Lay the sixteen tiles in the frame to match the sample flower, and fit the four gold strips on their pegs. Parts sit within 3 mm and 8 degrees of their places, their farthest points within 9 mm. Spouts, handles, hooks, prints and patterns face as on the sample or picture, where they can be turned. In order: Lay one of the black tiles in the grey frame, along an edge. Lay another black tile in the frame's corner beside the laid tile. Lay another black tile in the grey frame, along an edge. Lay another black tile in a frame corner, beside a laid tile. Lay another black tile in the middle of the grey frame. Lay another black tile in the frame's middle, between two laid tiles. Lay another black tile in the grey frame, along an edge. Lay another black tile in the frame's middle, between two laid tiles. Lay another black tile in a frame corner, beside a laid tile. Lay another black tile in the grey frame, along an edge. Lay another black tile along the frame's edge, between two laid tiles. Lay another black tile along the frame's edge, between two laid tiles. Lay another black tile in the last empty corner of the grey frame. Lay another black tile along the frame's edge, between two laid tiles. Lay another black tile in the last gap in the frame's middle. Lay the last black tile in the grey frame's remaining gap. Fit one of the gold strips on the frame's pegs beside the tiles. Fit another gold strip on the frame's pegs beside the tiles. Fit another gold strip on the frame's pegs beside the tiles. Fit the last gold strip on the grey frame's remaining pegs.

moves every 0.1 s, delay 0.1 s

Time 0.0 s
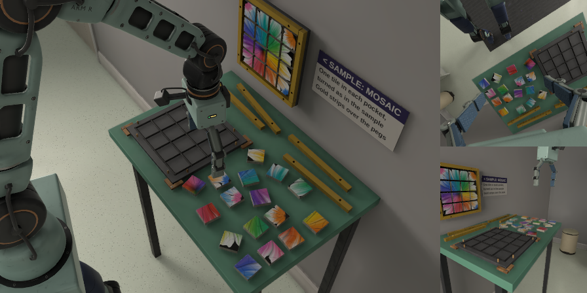C548 R494692420500600500465500594138e441567377

hold
B503502504
B509509515
B518517529
B525525541
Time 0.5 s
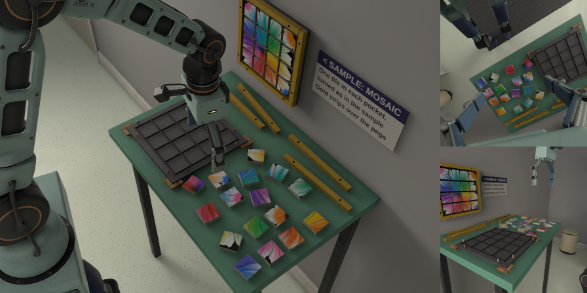C548 R493692428501600500461500592138e442567383

B531530549
B533532553
B532531552
B528528546
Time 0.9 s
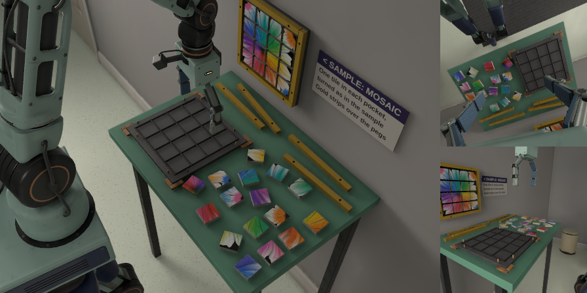C548 R488693459500600500447500585138e445567406

B522522536
B515514524
B505505510
hold
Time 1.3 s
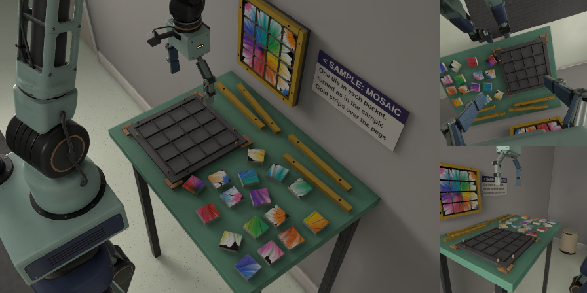C548 R484693474501600499440501580138e445567417

hold
hold
hold
hold
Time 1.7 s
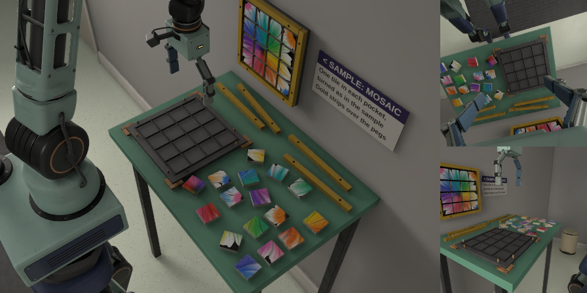C548 R484693473500600500441500580138e444567417

hold
R504502496500500500460
R509504490500500500460
R517507480500501500460
R524511473500501500460
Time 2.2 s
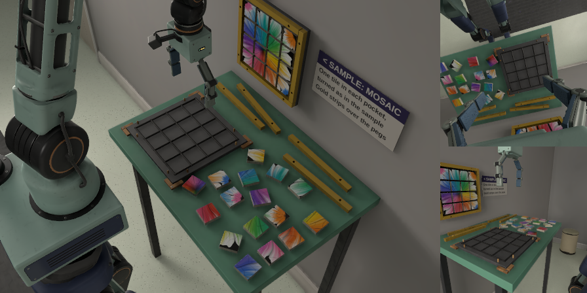C548 R486694470500600500441500580125e446567416

R530515466500501500460
R534518460500501500460
R536519458500501500464
R537520457
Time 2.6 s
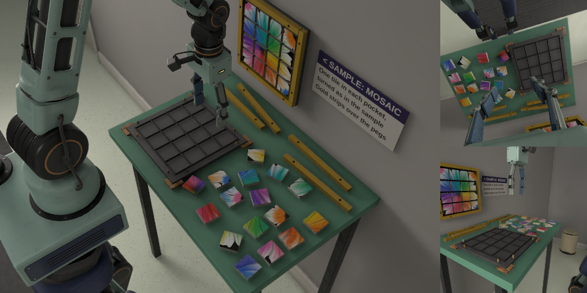C548 R499701454500600500442500581069e453569414

R536520459500501499500
R536521459
R536522458500501499500
R536523459
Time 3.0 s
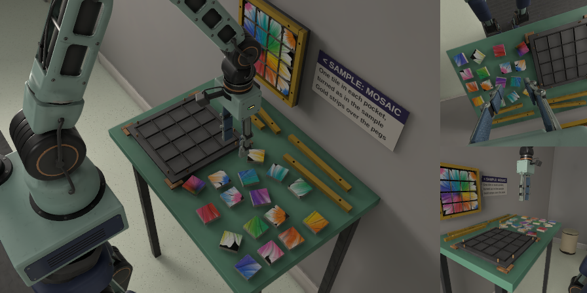C548 R517711433500600501443500582055e466573411

R535524460500501500500
R535526460
R535528461499502499500
R533529462
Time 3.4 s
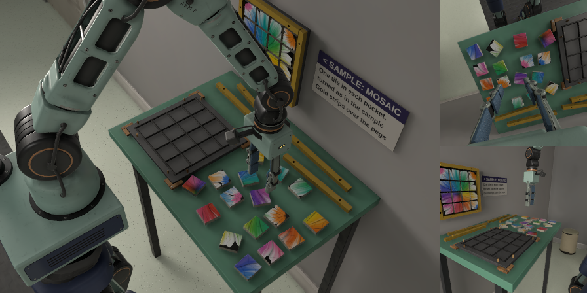C548 R530721417499600501444499583055e481582405

R531532464500501499500
R529534467
R522533475500501499500
R515529483
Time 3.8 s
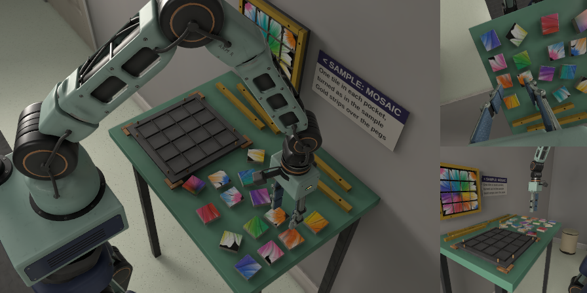C548 R544737401499600501445499584055e495595398

R508520491
R504512496
R502505499
hold
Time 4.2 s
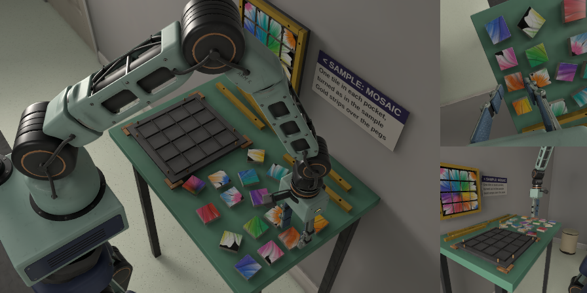C548 R547743398500600500446500584055e499600397

R499500500
hold
hold
hold
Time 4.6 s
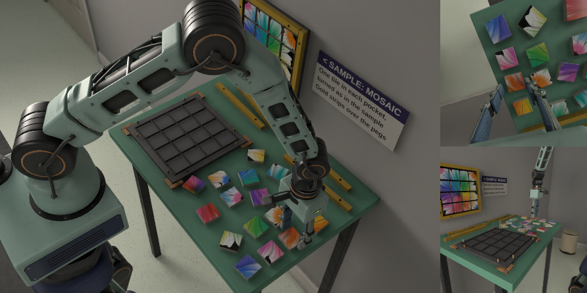C548 R546743398501600500446500584055e498599397

R499501501
R497502502
R497506502499501500500
R498509501
R499509500
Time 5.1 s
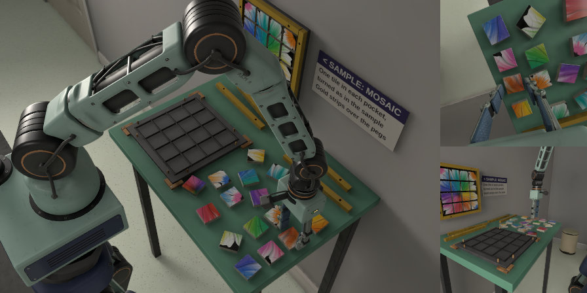C548 R545746399500600499446501584055e499601398

R500506500
R500503500
hold
hold
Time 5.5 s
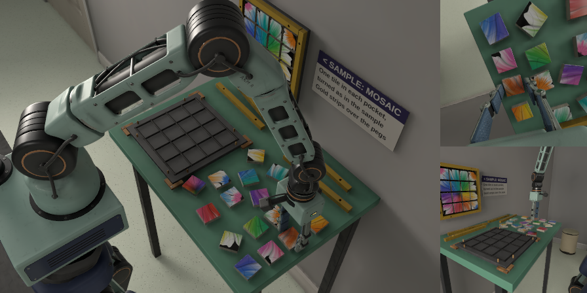C548 R545747399501600499446501584055e500602398

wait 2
R500500500500500500460
R500500500500500500460
R500500500500500500460
R500500500500500500460
R500500500500500500490
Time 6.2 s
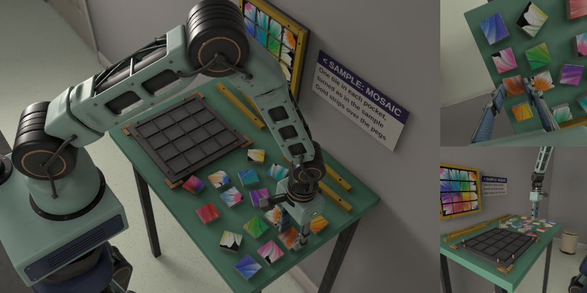C548 R545747399501600499446501584046e500602398

R500500500500500500490
R500498500500500500490
R500493500
R497486502
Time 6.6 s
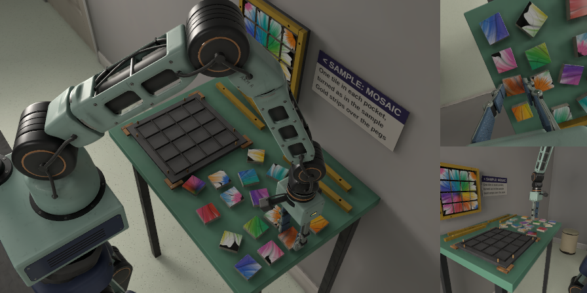C548 R545747399501600499446501584046e499601398

R492482506
R484482514500499501500
R475485523
R465490531500499500500
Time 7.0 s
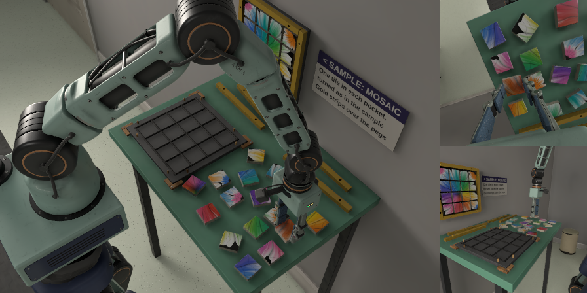C548 R539739405500600500446500584046e493594402

R457494536500499500500
R452497540
R451499541500499501500
R451500542
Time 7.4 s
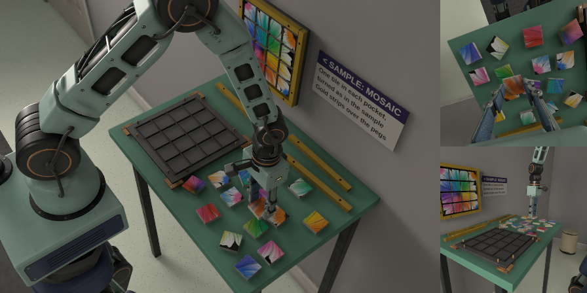C548 R522737420501600499445501583046e484587414

R452499541501499501500
R452500540501498501500
R451500541
R451500541500499500500
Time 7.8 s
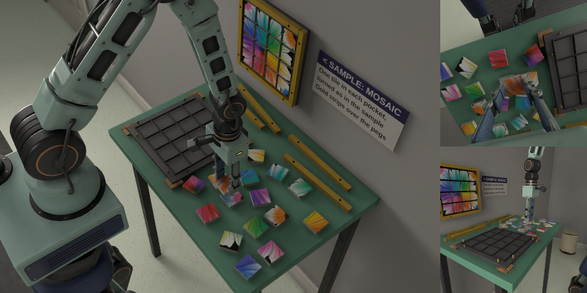C548 R501737438500600500443500582046e473584427

R451500541500499500500
R452500540
R452500542500499501500
R456501538
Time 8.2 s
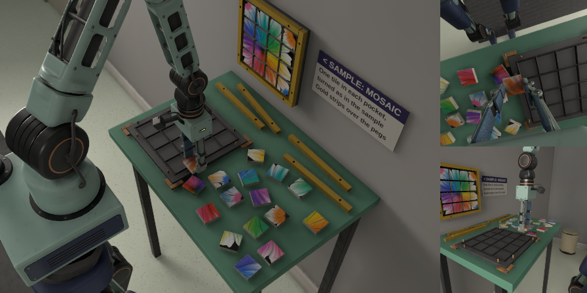C548 R477738459501600500442501582046e457584441

R463503531501499501500
R474504521501499501500
R486505512
R493505506
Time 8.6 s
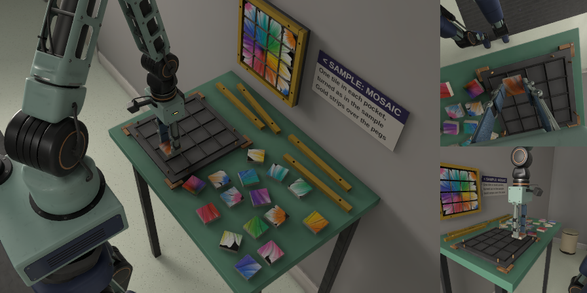C548 R465739469500600500441500581046e449586448

R498503503
hold
R500500500
hold
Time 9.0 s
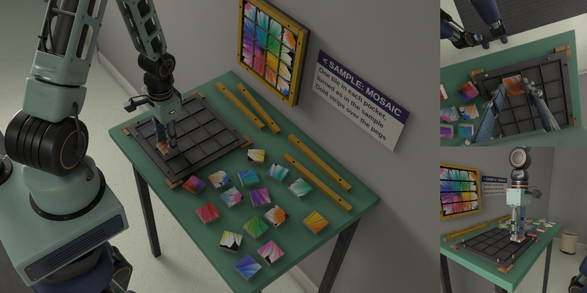C548 R464740470500600500441500581046e449586448

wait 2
R500503499500499499500
R499507498
R499508499
R500507500
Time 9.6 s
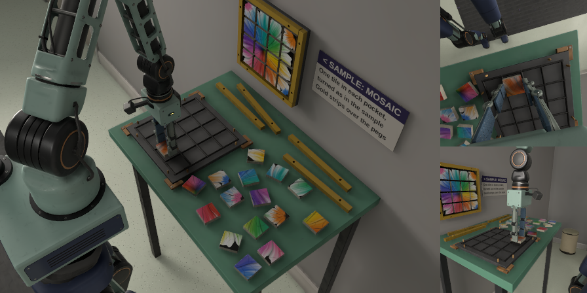C548 R464742469501600500440500580046e449588450

R500506500
R500504500
hold
hold
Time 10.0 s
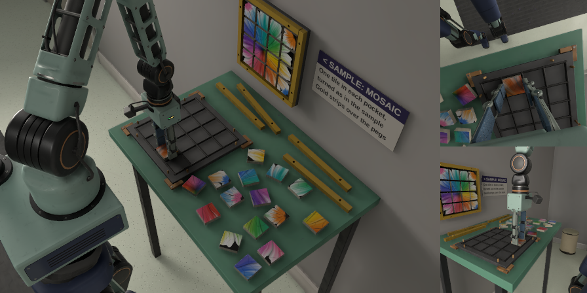C548 R464744469501600500440500580046e450590451

hold
R500500500500500500510
R500500500500500500508
hold
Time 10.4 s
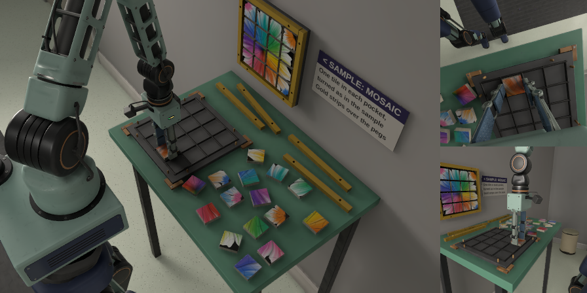C548 R464744469501600500440500580054e450590451

hold
hold
R500496500
R501492499
R505489496
